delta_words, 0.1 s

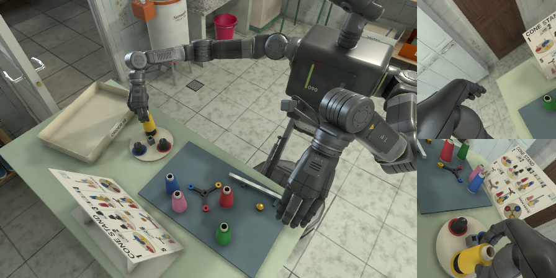R -272 820 786, 0 100 -1, 2 -1 -100, 32, tips 15 22 124, 24 68 125, 6 69 125, -10 43 56, -22 42 51. L 182 561 282, 0 100 0, 56 0 83, 96, tips 15 12 123, 21 -106 124, 4 -106 125, -13 -107 122, -28 -104 102. Camera 941, -1 78 63, 100 1 0

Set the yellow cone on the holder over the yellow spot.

R left 1 down 23 close 14t502523494i498489497m500490496r500499500l501499500 L right 0
